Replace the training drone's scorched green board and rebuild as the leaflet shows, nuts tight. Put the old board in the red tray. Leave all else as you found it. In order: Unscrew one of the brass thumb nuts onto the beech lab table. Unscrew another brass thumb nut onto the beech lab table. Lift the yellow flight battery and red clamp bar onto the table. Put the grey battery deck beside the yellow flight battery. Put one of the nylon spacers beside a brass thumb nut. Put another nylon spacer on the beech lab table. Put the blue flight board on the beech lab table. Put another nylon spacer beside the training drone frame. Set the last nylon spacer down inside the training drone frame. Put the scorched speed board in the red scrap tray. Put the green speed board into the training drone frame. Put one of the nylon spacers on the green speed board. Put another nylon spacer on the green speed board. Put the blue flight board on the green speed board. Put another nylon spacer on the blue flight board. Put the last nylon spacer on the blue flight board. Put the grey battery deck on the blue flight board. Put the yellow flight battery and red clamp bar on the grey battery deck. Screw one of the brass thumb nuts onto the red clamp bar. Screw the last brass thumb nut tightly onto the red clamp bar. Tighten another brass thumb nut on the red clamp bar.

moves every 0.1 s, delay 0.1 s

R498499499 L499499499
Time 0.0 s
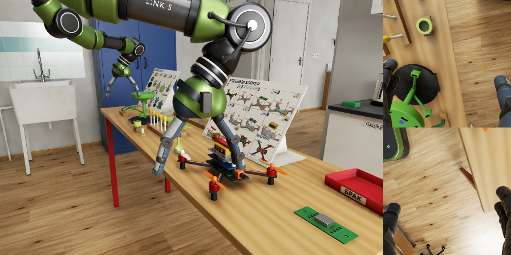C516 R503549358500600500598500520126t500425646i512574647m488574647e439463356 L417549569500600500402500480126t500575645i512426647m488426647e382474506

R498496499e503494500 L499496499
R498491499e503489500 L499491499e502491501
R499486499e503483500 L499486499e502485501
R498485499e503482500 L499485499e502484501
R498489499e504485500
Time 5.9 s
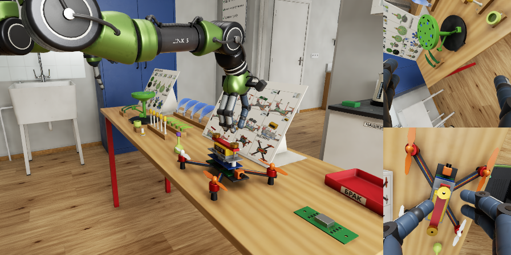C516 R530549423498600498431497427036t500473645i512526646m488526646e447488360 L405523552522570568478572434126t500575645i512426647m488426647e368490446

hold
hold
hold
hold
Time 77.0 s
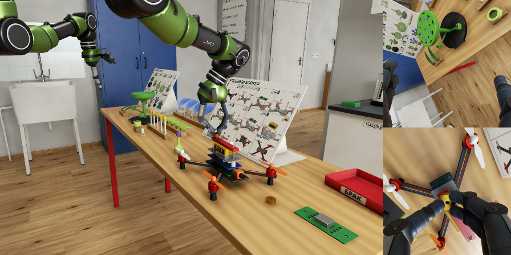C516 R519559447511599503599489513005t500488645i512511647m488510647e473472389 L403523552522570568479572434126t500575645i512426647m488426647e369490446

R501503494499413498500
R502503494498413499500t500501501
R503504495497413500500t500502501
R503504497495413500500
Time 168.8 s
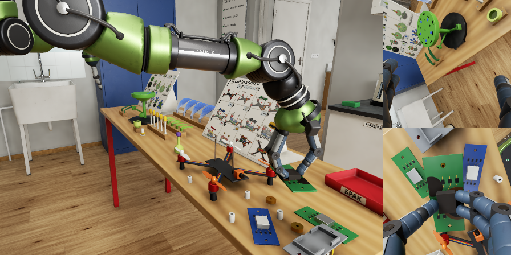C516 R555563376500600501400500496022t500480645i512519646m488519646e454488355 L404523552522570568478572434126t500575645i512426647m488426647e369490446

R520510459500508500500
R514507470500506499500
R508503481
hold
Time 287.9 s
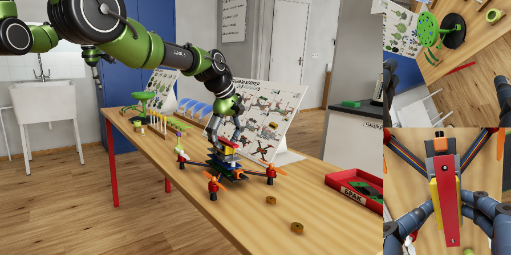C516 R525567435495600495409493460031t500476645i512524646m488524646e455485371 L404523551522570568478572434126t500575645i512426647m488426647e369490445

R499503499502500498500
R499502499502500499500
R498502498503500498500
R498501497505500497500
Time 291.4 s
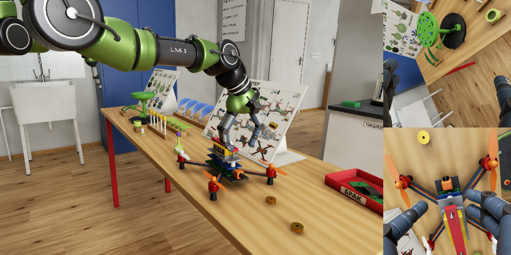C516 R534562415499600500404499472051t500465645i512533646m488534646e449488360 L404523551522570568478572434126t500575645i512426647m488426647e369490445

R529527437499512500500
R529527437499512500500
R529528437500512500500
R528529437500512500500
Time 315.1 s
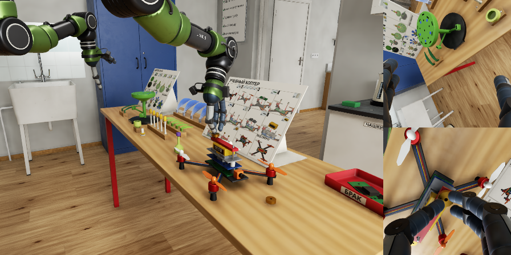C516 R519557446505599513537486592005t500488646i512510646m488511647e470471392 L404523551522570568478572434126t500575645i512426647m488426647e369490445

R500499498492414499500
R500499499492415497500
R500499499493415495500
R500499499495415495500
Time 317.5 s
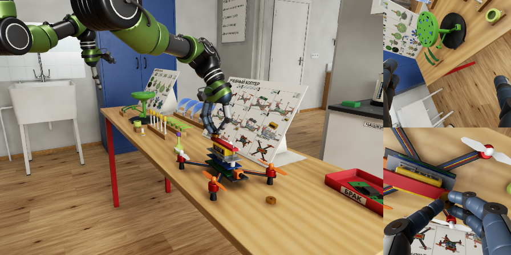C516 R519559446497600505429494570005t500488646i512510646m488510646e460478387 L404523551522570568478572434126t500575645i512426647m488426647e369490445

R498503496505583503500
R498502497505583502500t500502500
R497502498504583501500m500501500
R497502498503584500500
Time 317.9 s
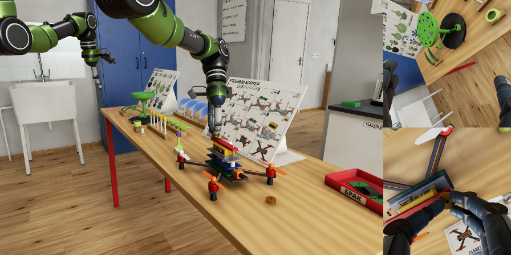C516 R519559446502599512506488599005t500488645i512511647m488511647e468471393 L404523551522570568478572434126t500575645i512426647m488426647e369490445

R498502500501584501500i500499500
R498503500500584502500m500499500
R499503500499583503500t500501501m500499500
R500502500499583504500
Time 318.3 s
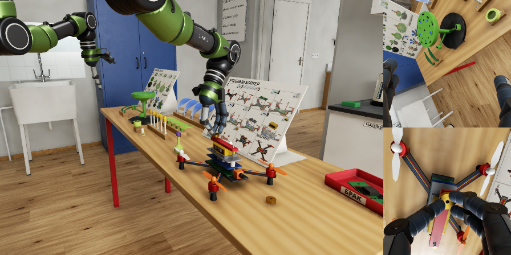C516 R518559446511599508579486560005t500489645i512511647m488511647e472469392 L403523551522570568478572434126t500575645i512426647m488426647e369490445

R500502500499583506500
R501503500500584508500
R501503499502584508500
R501502499503584507500
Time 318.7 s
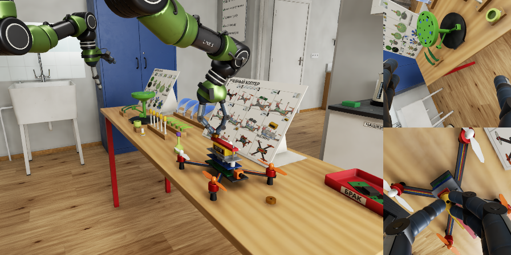C516 R518559447507600498595492470004t500489646i512510647m488510647e472473386 L404523551522570568478572434126t500575645i512426647m488426647e369490445

R500503498504584505500
R500503498503584503500t500500501i500501500
R499503498502584502500t500499500m500501500
R499503498502583501500
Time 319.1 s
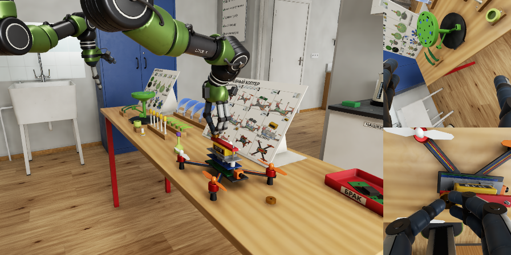C516 R519559447502600496549496413004t500489646i512510646m488510646e466479378 L404523551522570568478572434126t500575645i512426647m488426647e369490445

R499503498502580500500
R499502498502575500500
R499502499502565499500i500502501
R499502500502545499500t500501500m500502501
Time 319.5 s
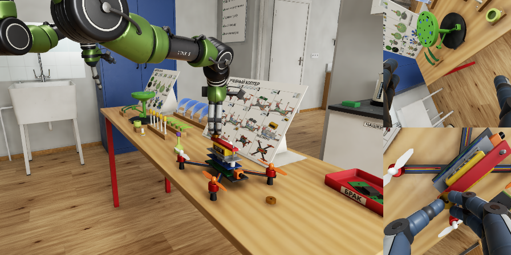C516 R519559446498600497463496407005t500488646i512510646m488510646e455485371 L404523551522570568478572434126t500575645i512426647m488426647e369490445

R499502500501526499500
Ri500502501
Rm500501501
Ri500502501
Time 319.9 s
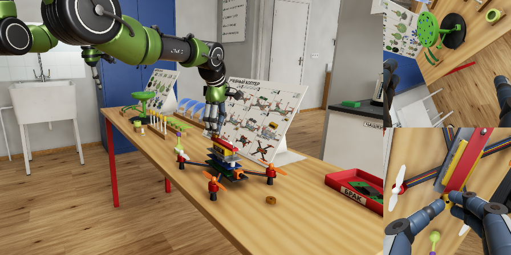C516 R519559446499600498444498417005t500489646i512510646m488511646e453485370 L404523551522570568478572434126t500575645i512426647m488426647e369490445

hold
Rm500500501
Ri500502501
R498501499
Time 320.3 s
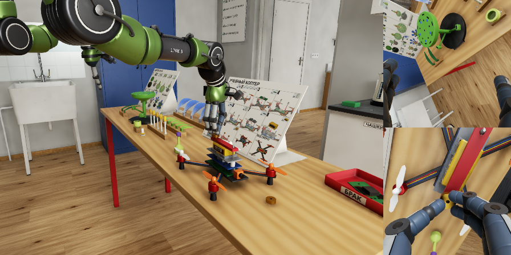C516 R519559446499600498443498418005t500489646i512511647m488511647e453485370 L404523551522570568478572434126t500575645i512426647m488426647e369490445

R498498499
R498495499500495500500
R498494499500480500500m500500501
R499495498500463500500i500499500m500499500
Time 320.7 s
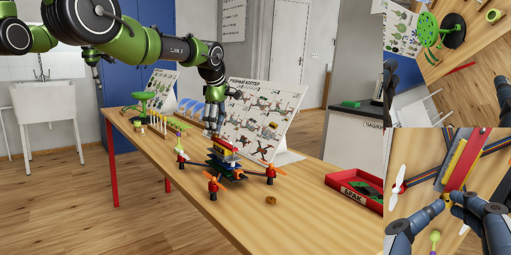C516 R519558446499600498445497417006t500489646i512512647m488511647e453485370 L404523551522570568478572434126t500575645i512426647m488426647e369490445

R499497498500446501500
R499498499501434501500
R499498500501424501500m500500499
R500498501502419500500
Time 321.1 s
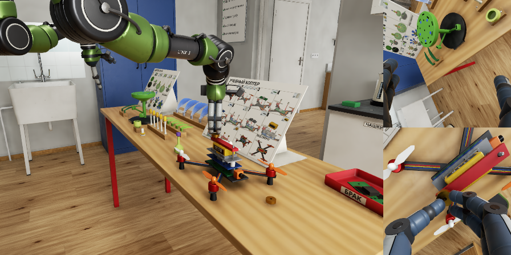C516 R518558446500600496505496400005t500489646i512511647m488510647e458484372 L404523551522570568478572434126t500575645i512426647m488426647e369490445

R500498501501416500500
R499498501500415500500
R498498500498414498500
R497498499497414496500
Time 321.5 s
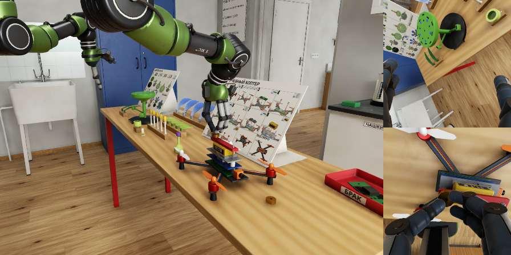C516 R519558446505600497579494439005t500489646i512511647m488511646e469477381 L404523551522570568478572434126t500575645i512426647m488426647e369490445

R497498498498414495500
R497498497499414495500
R498498497499414495500
R498498496500415496500
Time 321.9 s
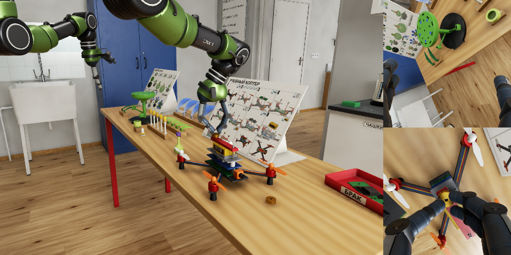C516 R519558446511599503599489513005t500489646i512511647m488511646e472472387 L404523551522570568478572434126t500575645i512426647m488426647e369490445

R499498496499415498500
R500498497498415500500
R501498498496414500500
R501499498495414500500
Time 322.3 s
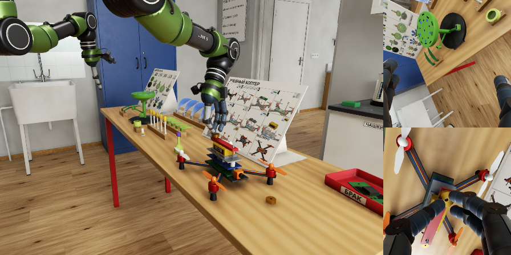C516 R519558446507599512553486584005t500489646i512511647m488511646e471471392 L404523551522570568478572434126t500575645i512426647m488426647e369490445

R500499498493414500500
R501499498492414498500
R500498499492414497500
R500499499493415495500
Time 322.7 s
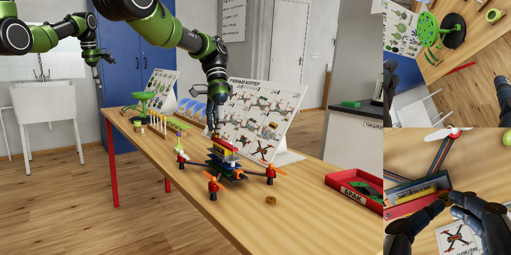C516 R519558446497600509468491594005t500489646i512511647m488511646e466472392 L404523551522570568478572434126t500575645i512426647m488426647e369490445

R500499499496415495500
R500499499498415496500
R500499499500414497500
R500498499501415498500
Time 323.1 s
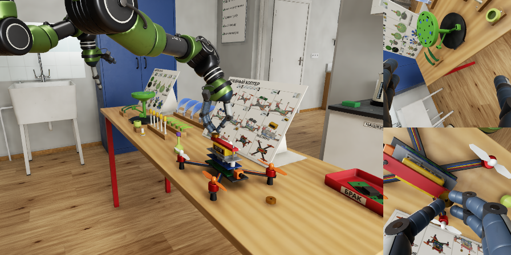C516 R519558446496600501406496535005t500489646i512511647m488511646e457480384 L404523551522570568478572434126t500575645i512426647m488426647e369490445

R501498499502420498500
R502498500502426498500
R502500501503439498500
R502505501503460498500
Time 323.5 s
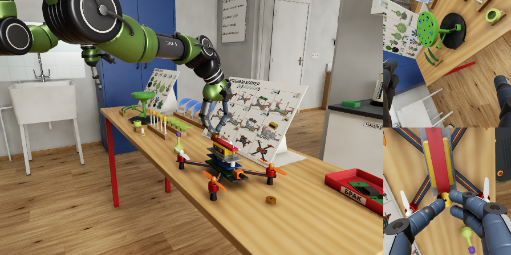C516 R518558446496600497411495455005t500489646i512511647m488511646e452485373 L404523551522570568478572434126t500575645i512426647m488426647e369490445

R501507500502480499500
R501506499501497499500
R500504498501514500500t500499500
R499503498500533500500
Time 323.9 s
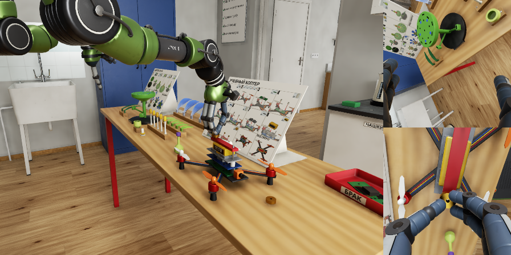C516 R519559446498600499423498437004t500490645i512511647m488511646e452485371 L404523551522570568478572434126t500575645i512426647m488426647e369490445

R499503497500550501500i500500499
R499503497500564500500
R500503497500573500500
R500503497500579499500t500499501
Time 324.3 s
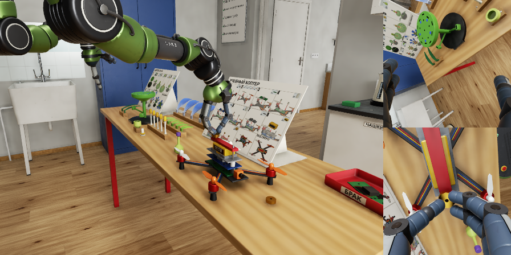C516 R519559446496600500403497477005t500488645i512510646m488511646e453484374 L404523551522570568478572434126t500575645i512426647m488426647e369490445

R500503497499582499500
R499504496500584501500
R499504495501584503500
R498504495503584504500
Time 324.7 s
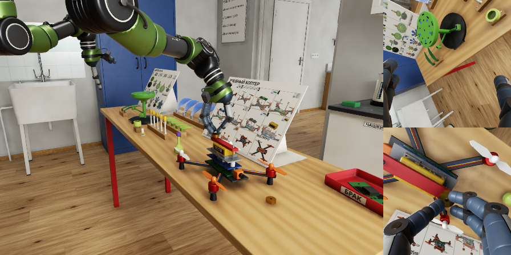C516 R519559446497600504418496557005t500489645i512511646m488511646e458479384 L404523551522570568478572434126t500575645i512426647m488426647e369490445

R498504495504584504500
R497504495505584503500
R496504496505584502500
R496504497504583501500t500499502i500500501
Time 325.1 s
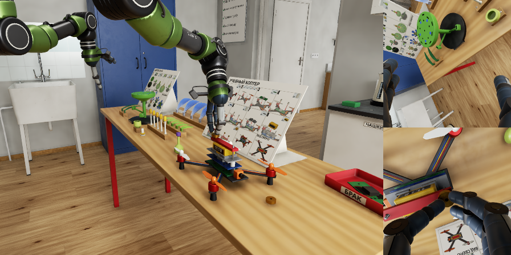C516 R519559446502599512500488599005t500488645i512511646m488511646e468471393 L404523551522570568478572434126t500575645i512426647m488426647e369490445

R496504498502583501500
R496504499501583501500
R497505500499584502500
R498505500499584504500
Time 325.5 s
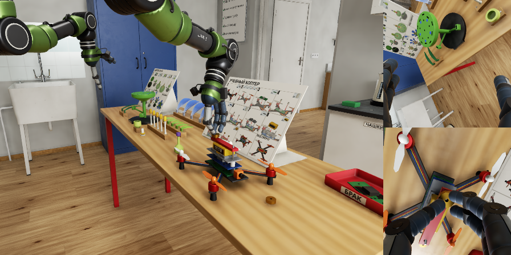C516 R518559446510599510567486573004t500489645i512511647m488511646e471469393 L403523551522570568478572434126t500575645i512426647m488426647e369490445

R499505500499584505500
R500505500500584507500t500497502
R500504500501583508500
R500504499502583508500t500496502
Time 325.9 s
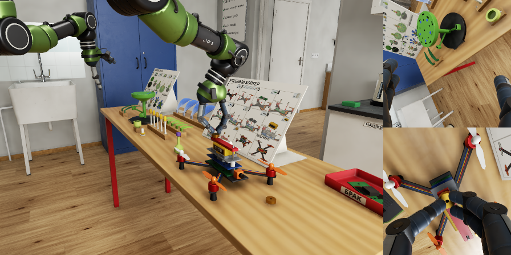C516 R518559446510599500599490497004t500490645i512511647m488511646e474470390 L403523551522570568478572434126t500575645i512426647m488426647e369490445

R500504499503583506500
R500504498503584504500t500495502
R499504498503584502500
R499504498502584501500
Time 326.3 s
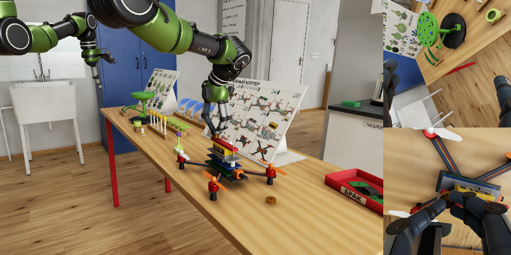C516 R519559446503600496564496423004t500490645i512511647m488511646e468477380 L404523551522570568478572434126t500575645i512426647m488426647e369490445

R499504498502583501500t500495501
R499504499501579500500t500495501
R499504499501574500500
R499503500502562499500t500495502
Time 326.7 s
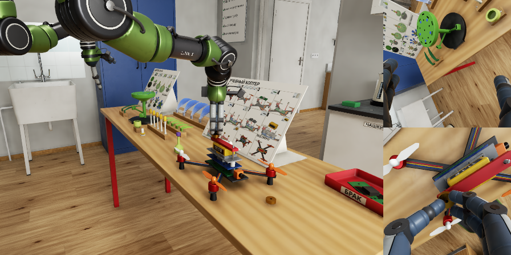C516 R519559446499600496485496401005t500489645i512511647m488511646e458484372 L403523551522570568478572434126t500575645i512426647m488426647e369490445

R499503500502542499500
hold
hold
Ri500499499
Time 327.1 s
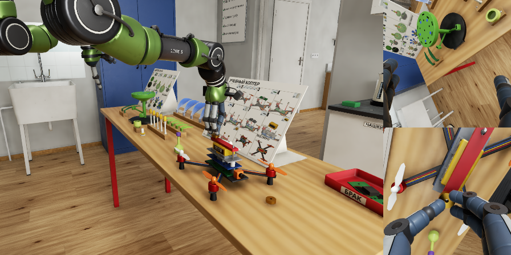C516 R519559446498600498444498417005t500489645i512511647m488511646e453485370 L404523551522570568478572434126t500575645i512426647m488426647e369490445

hold
hold
Rt500494503
Rt500485502i500507499m500508500
Rt500474501i500516499m500515500
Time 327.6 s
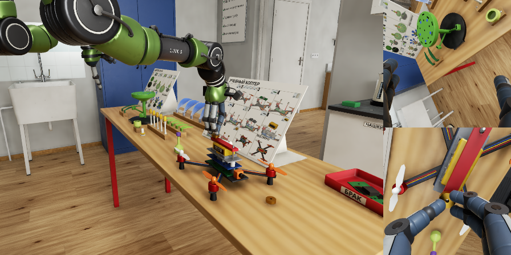C516 R519559446499600499443498418005t500489645i512512647m488511646e453485370 L404523551522570568478572434126t500575645i512426647m488426647e369490445

Rt500472501i500515500m500514500
Rt500491499i500509500
Rt500504499
Rt500508499
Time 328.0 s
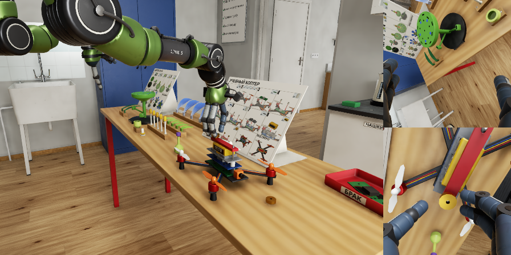C516 R519560446498600498443498418043t500466646i512526646m488525646e453485370 L404523552522570568478572434126t500575645i512426647m488426647e369490445

hold
Ri500500501
R500499499t500501500
R500498499
R500494499
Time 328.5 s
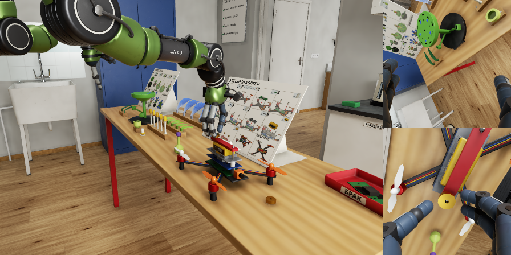C516 R519560446498600498443498418037t500472645i512527647m488526646e453485370 L404523551522570568478572434126t500575645i512426647m488426647e369490445

R500487499
R501482497500493500500
R504481492500479500500
R507483487500462500500
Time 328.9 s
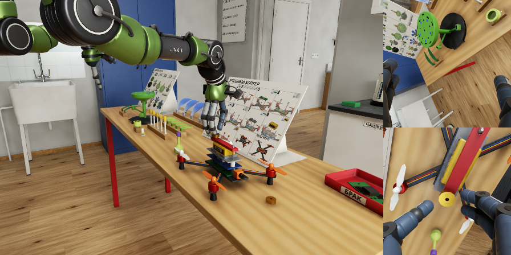C516 R519557446498600498443498418036t500473645i512526647m488526646e452486369 L404523551522570568478572434126t500575645i512426647m488426647e369490445

R510488481500447500500
R513491479500435500500
R515495477501427500500
R516498477501423500500
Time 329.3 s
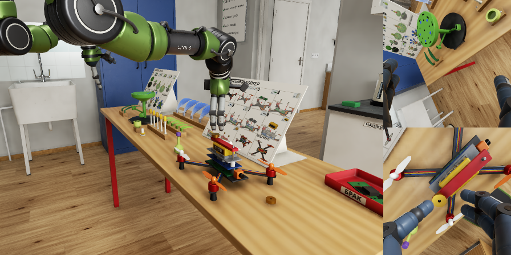C516 R521553441499600496485496401036t500473645i512526647m488526646e455485368 L404523551522570568478572434126t500575645i512426647m488426647e369490445

R516500476501421500500
R515502476499420499500
R514503475497420497500
R514504475496420495500
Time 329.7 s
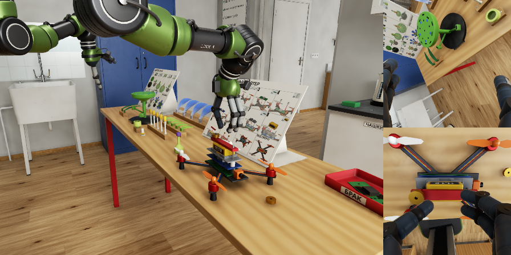C516 R527553433504600497569495427036t500473645i512526647m488526646e469479373 L404523551522570568478572434126t500575645i512426647m488426647e369490445

R513506474496420494500
R513507473497420494500
R513508473498420495500
R513509472499420497500
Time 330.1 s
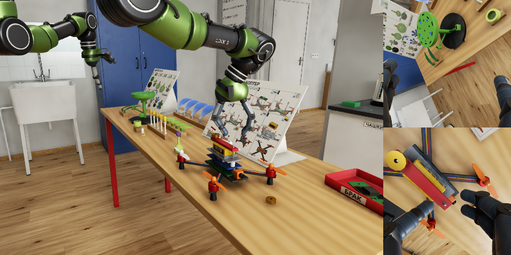C516 R531555427512599500599488491036t500473645i512526647m488526646e473476377 L404523551522570568478572434126t500575645i512426647m488426647e369490445

R514510472498420499500
R515511472497420500500
R515512472495420501500
R515513472494419501500
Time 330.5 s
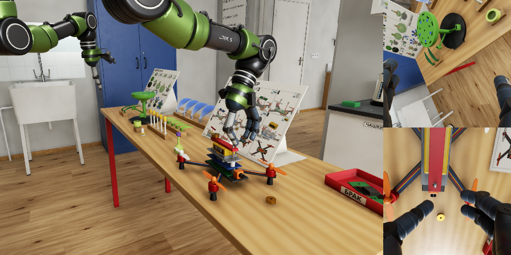C516 R535558420510599511573485566036t500473645i512526647m488526646e475475378 L404523551522570568478572434126t500575645i512426647m488426647e369490445

R515514472492419500500
R515515472491419499500
R516516473490420497500
R516517473492420496500
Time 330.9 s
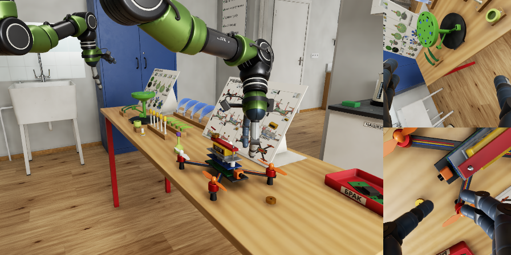C516 R540563411499600510491490599036t500473645i512526647m488526646e472477376 L404523551522570568478572434126t500575645i512426647m488426647e369490445

R516519473494419496500
R516522473497419496500
R516524473499420496500
R515527474500424497500
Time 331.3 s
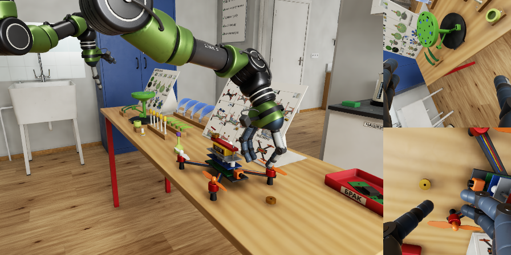C516 R544568404495600503427495568036t500473645i512526647m488526646e466481370 L404523551522570568478572434126t500575645i512426647m488426647e369490445

R514530477501432497500
R512530481501445496500
R510528487501462496500
R507522492501477496500
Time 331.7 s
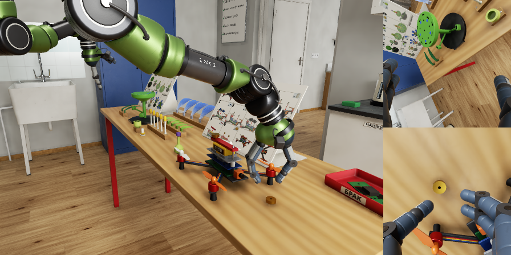C516 R548577397494600500400494502036t500473645i512526647m488526646e463484363 L404523551522570568478572434126t500575645i512426647m488426647e369490445

hold
hold
R500502498
hold
